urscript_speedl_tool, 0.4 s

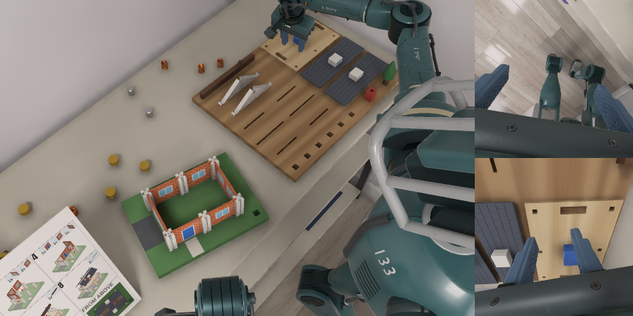R 162 1023 1043, 12 98 15, -84 2 54, 43. L -20 853 188, 0 100 0, 18 0 98, 110. Base. Camera 1114, 0 84 54, 100 0 0

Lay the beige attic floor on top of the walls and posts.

speedl(in_tool([-0.166, 0.036, 0.073, 0.06, -0.14, 0.39]), a=5) # right
rq_move(155) # right
speedl(in_tool([0.000, 0.000, 0.000, 0.00, 0.00, 0.00]), a=5) # left
rq_move(0) # left
set_base([0.000, 0.000, 0.000])
